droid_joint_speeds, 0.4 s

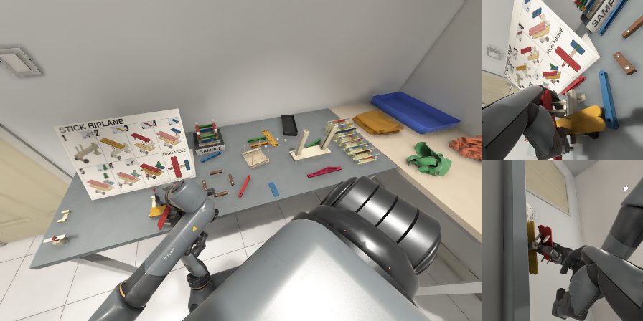R joints -1 8 -64 64 -121 -108 73, 357 -51 47, 62 -77 15, 37 46 81, 15, tips 17 24 107, 26 68 109, 6 44 75, -13 40 67. L joints 29 10 -64 101 -17 -107 59, 479 -8 63, 6 39 -92, -100 -3 -8, 9, tips 14 -28 107, 25 -63 108, 6 -45 63, -14 -43 56. Torso joints 637. Base. Camera 111 -49 610, 52 -41 -75, -62 -78 0

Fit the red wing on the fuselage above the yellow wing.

[0.27, -0.29, -0.12, -0.48, -0.11, 0.04, 0.31, 0.84, 0.000, 0.000, 0.000, 0.000, 0.000, 0.000, 0.000, 0.000, 0.000, 0.000, 0.000, 0.000, 0.00, 0.00, 0.00, 0.00, 0.00, 0.00, 0.00, 1.00, 0.000, 0.000, 0.000, 0.000, 0.000, 0.000, 0.000, 0.000, 0.000, 0.000, 0.000, 0.000, 0.000, 0.000, 0.000, 0.000]
